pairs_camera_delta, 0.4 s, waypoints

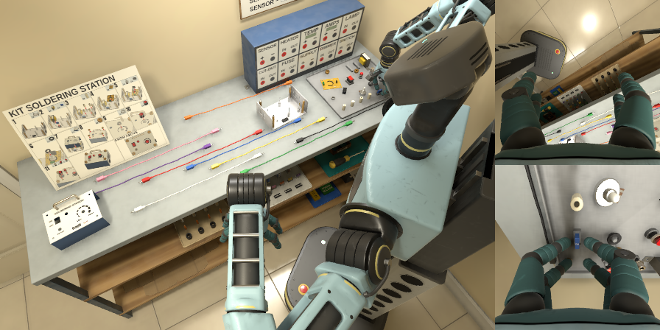R 539 -306 1276, 24 45 86, -45 -73 51, 17, tips 19 -17 131, 19 17 131, -19 17 131, -19 -16 131. L 9 167 781, 5 54 84, -99 -9 11, 112, tips 19 66 131, 19 -66 131, -19 -66 131, -19 66 131. Base. Camera 963, -5 -54 -84

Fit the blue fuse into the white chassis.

R: position x=+0 y=+0 z=+0 rotation rx=+0.1 ry=-0.1 rz=-0.1 grip=-13 thumb thumb_x=+0 thumb_y=+7 thumb_z=+0 index index_x=+0 index_y=-7 index_z=+0 middle middle_x=+0 middle_y=-7 middle_z=+0 ring ring_x=+0 ring_y=+7 ring_z=+0 | L: position x=+0 y=+0 z=+0
